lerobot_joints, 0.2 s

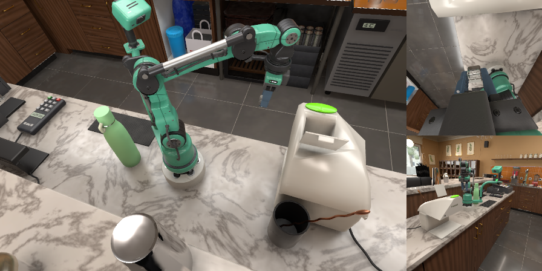R joints 15 -3 78 2 98 24, 252 -62 270, -12 7 -99, -63 -78 2, 24. Camera -41 -430 700, 18 60 -78, 91 -40 -10
{"j1.pos": 15.4, "j2.pos": -3.5, "j3.pos": 77.5, "j4.pos": 2.3, "j5.pos": 97.7, "j6.pos": 23.7, "grip.pos": 32}

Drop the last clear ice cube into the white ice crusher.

{"j1.pos": 23.5, "j2.pos": 9.2, "j3.pos": 73.3, "j4.pos": 2.1, "j5.pos": 97.2, "j6.pos": 19.9, "grip.pos": 0}
